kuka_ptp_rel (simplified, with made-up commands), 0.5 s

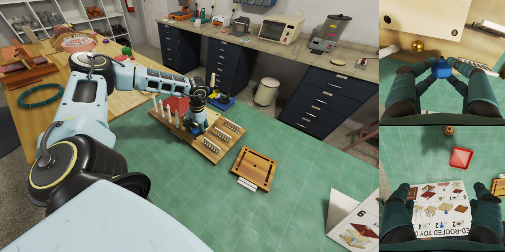R joints 150 79 -126 112 -72 108 123, 380 -369 320, 0 0 -100, 0 100 0, 112, tips 19 -66 131, 19 66 131, -19 66 131, -19 -66 131. L joints 106 68 -122 106 -89 71 -39, 448 333 88, 0 0 -100, 26 -97 0, 16, tips 19 16 130, 19 -17 131, -19 -17 130, -19 16 130. Torso joints 757. Base. Camera 111 54 596, 49 46 -74, 68 -73 0

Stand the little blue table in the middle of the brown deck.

R: PTP_REL {A1 -0.08, A2 -0.12, A3 -0.03, A4 -0.14, A5 0.01, A6 -0.08, A7 -0.07}
L: PTP_REL {A1 3.13, A2 -11.91, A3 3.72, A4 -0.56, A5 6.15, A6 3.51, A7 9.72}
L: GRIP(1.0)
